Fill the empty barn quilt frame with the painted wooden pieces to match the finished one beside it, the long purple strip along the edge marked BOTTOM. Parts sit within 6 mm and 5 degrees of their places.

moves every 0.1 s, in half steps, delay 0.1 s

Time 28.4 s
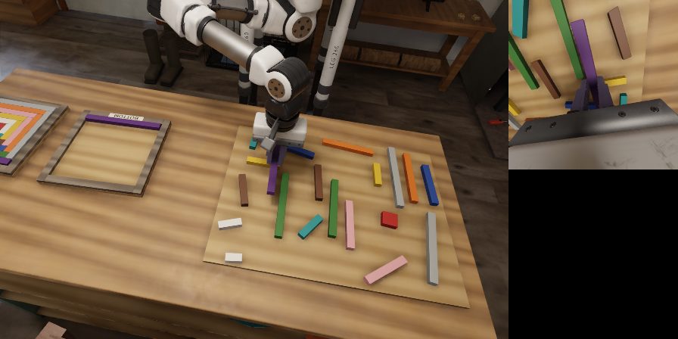C553 R512645365500600498401500514016e450581436

R382498513
R382498513498500501500
R384500514
R383500511
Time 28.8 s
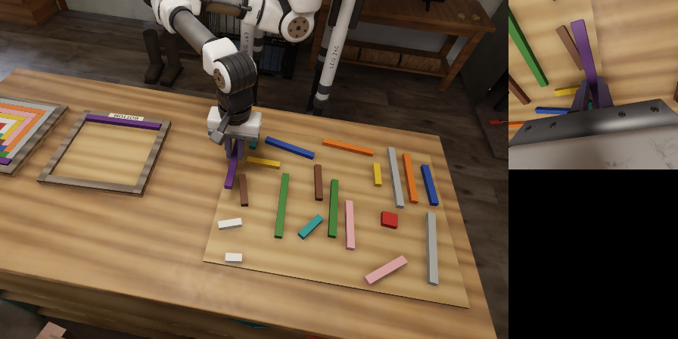C553 R487644368500600497401500513016e444584452

R383500511500498500500e488520553
R384500514
R384502514
R382506513499498502500
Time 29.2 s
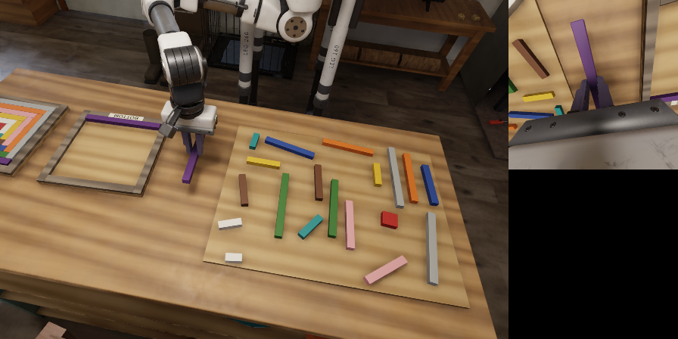C553 R463644371500600497401501512016e442587462

R385508512498498501500
R395514511
R408518510
R436524507
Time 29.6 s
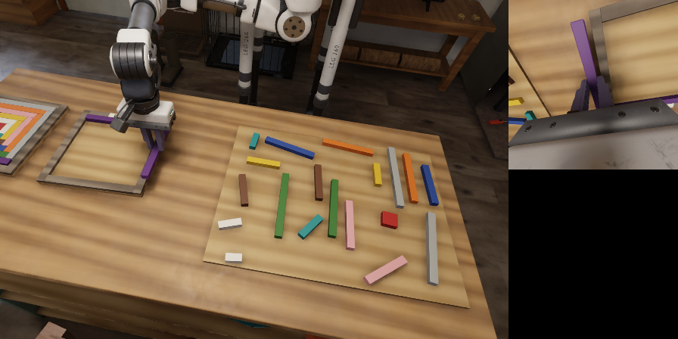C553 R440647373500600496401501511016e442591466

R462524504
R485516502
hold
R500500500
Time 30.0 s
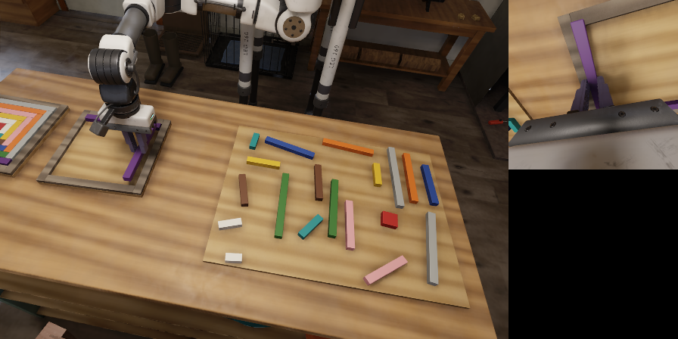C553 R433650374500600496401500511016e441592467

hold
R501500498
R503500497
R503502497499500502500
R502506499
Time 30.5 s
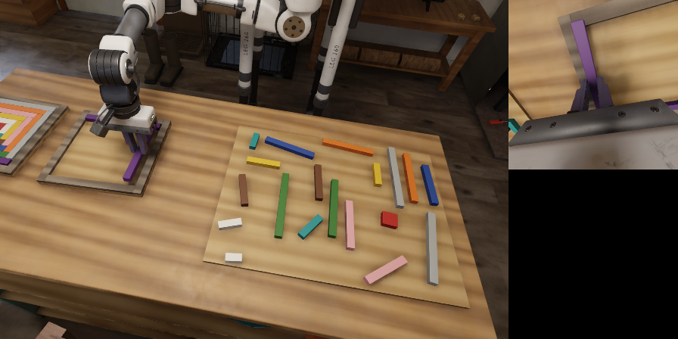C553 R433651373499600496401500511016e441592466

R502506501
R501510502
R503512505
R502514507
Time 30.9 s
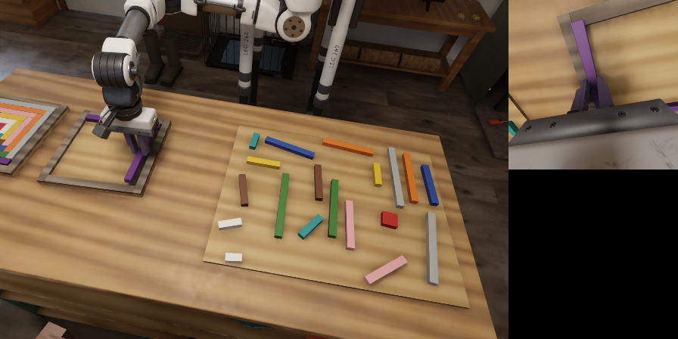C553 R433653374499600496401499511016e441593467

R500512506
R501512504502500499500
R501510502504500499506
R501508498506500500500
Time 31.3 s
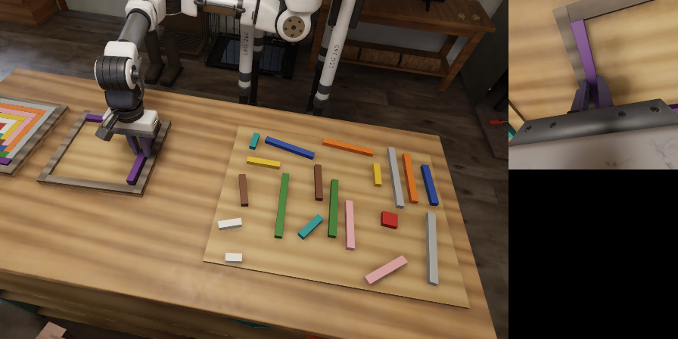C553 R434655375499600498401500511016e441594467

R501506496
R501504496502500499500
R502502499502500501510
R502500499500500500504
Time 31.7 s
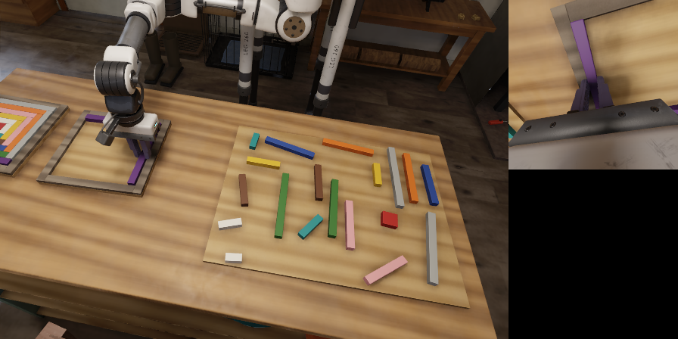C553 R434656374499600500401499511016e441594465

hold
hold
hold
hold
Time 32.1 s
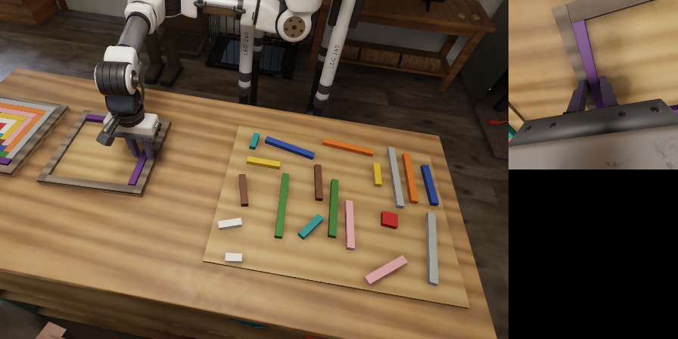C553 R434656374499600500401499511020e441594465

hold
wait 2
R502484501
R510468501500500500510
R540458499
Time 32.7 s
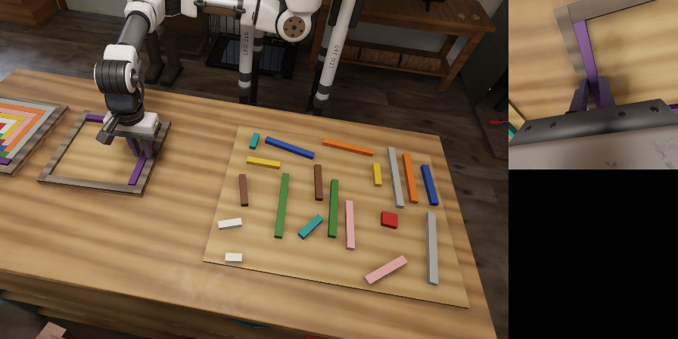C553 R435653374500600500401500511020e441593465

R569458496
R595466495
R609478495
R616488495502502501500e503486480
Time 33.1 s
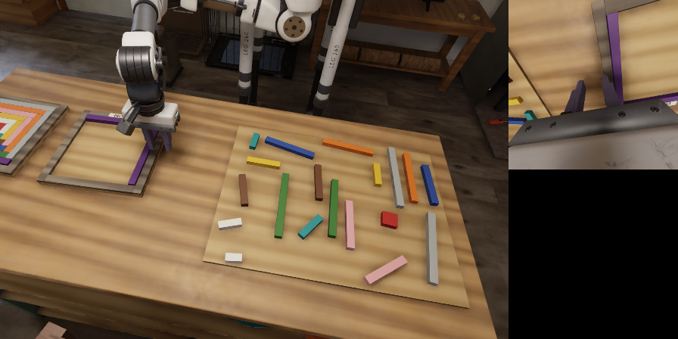C553 R453646373499600500401499511030e442587464

R616492495e504490470
R616496495
R616498495
R618500495
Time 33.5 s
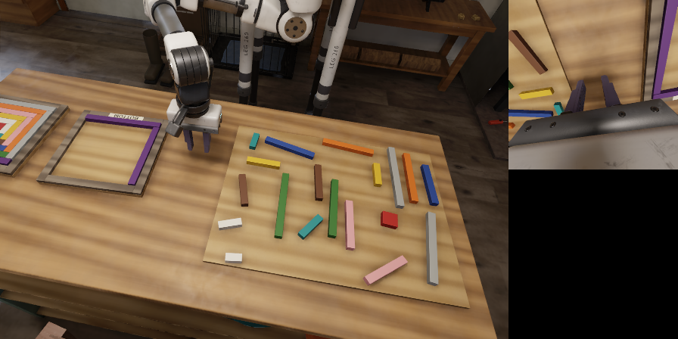C553 R477645372499600500401499512030e444585457

R616500495
R616500495501502498500
R616500495
R618502495
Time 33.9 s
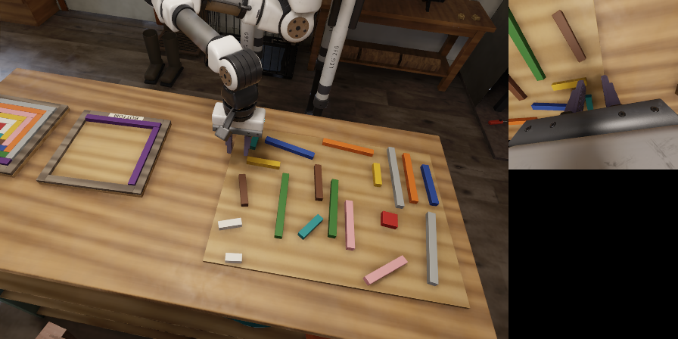C553 R501645371499600500401499513030e447582444

R616502495e531492419
R616500493e536494415
R616500495
R616500495500502500500
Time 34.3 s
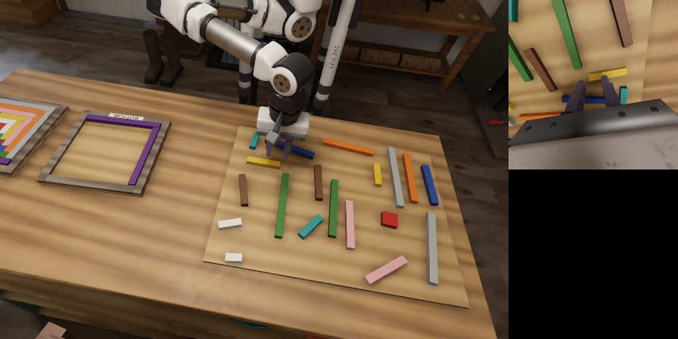C553 R526645370499600500401499513030e455579426

R616500495
R616500495
R616502495
R616502495
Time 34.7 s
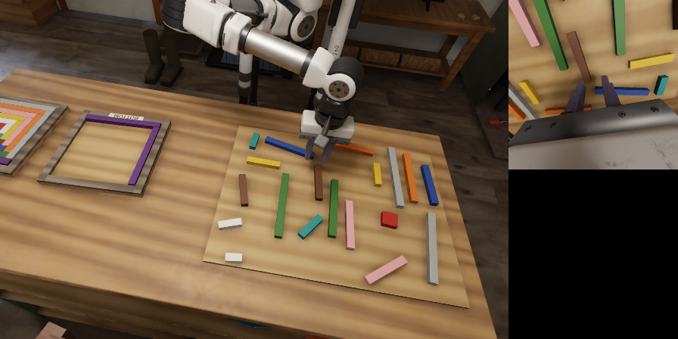C553 R550645369499600500401499514030e469576408

R616500495501502498500e583502425
R616502495
R616504495
R616506495
